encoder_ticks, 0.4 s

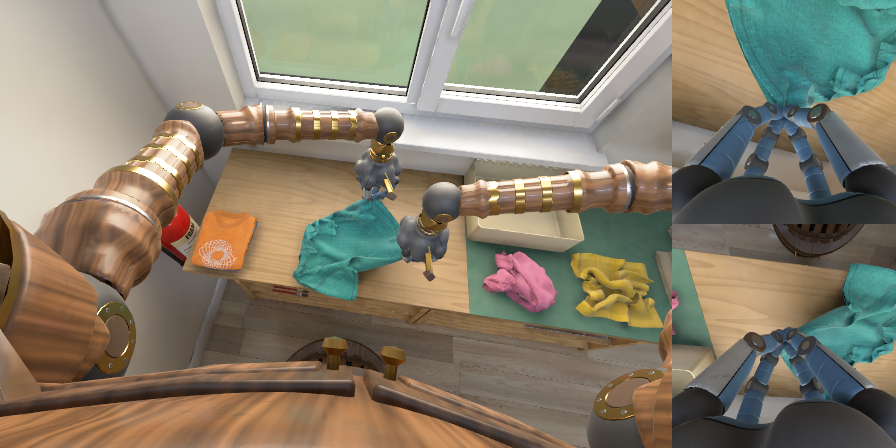R joints 45 82 -126 126 60 -67 39, 457 -153 1004, 0 0 -100, 63 78 1, 1, tips 0 -8 181, 10 -1 183, 0 12 181, -11 -1 181. L joints 21 67 -100 88 67 -80 49, 647 -25 1006, -1 0 -100, -92 38 1, 1, tips 0 11 180, 11 -2 180, 0 -9 179, -12 -2 180. Torso joints 578. Base. Camera 102 9 1803, 46 7 -88, 15 -99 0
2559,2977,615,3484,2726,1282,2492,1,0,-8,181,10,-1,183,0,12,181,-11,-1,181,2282,2813,914,3050,2814,1132,2605,1,0,11,180,11,-2,180,0,-9,179,-12,-2,180,578,0,0,2048

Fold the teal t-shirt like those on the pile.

2558,2973,611,3480,2721,1285,2491,0,0,22,159,-37,0,148,0,-29,149,31,0,149,2280,2811,910,3045,2813,1137,2604,0,0,-17,160,-28,0,150,0,28,149,28,0,150,618,0,0,2048
